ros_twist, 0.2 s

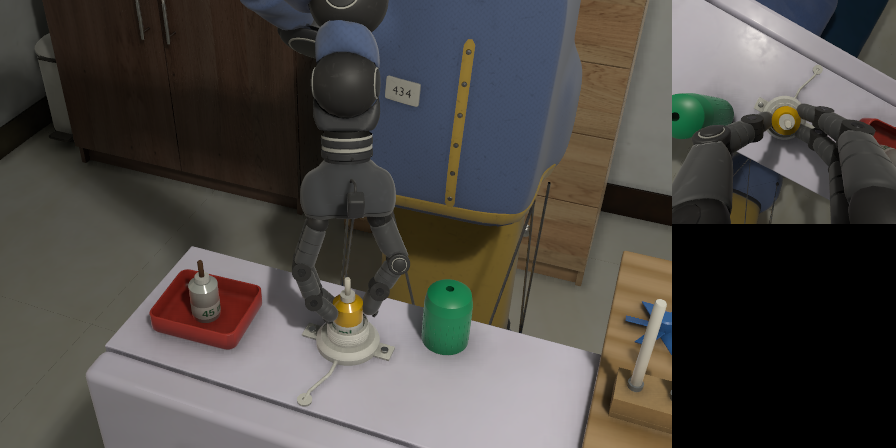R 684 44 989, 32 14 -94, 40 -92 0, 27, tips 0 -25 177, 15 25 178, -15 24 178. Camera 1391 300 1671, -75 -29 -60, -36 93 0

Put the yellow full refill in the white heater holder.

twist: {linear: {x: 0.001, y: -0.003, z: -0.034}, angular: {x: 0.00, y: 0.00, z: 0.00}}
gripper: {position: 0.013}
thumb: {thumb_x: 0.000, thumb_y: 0.000, thumb_z: 0.000}
index: {index_x: 0.000, index_y: 0.000, index_z: 0.000}
middle: {middle_x: 0.000, middle_y: 0.000, middle_z: 0.000}
